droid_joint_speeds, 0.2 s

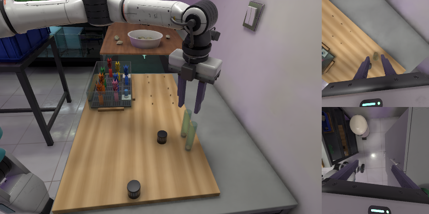R joints -32 126 30 88 121 -85 16, 460 -420 233, 0 0 -100, 0 -100 0, 128. L joints 97 29 -93 60 -93 94 -87, 614 270 151, 7 13 -99, 89 -46 0, 43. Torso joints 352. Base. Camera 542 -206 486, -3 81 -59, 100 8 6

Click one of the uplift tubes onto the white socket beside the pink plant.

[0.00, 0.00, 0.00, 0.00, 0.00, 0.00, 0.00, 0.00, -0.16, 0.02, -0.04, 0.05, -0.06, -0.17, 0.04, 0.66, 0.000, 0.000, 0.000, 0.00]
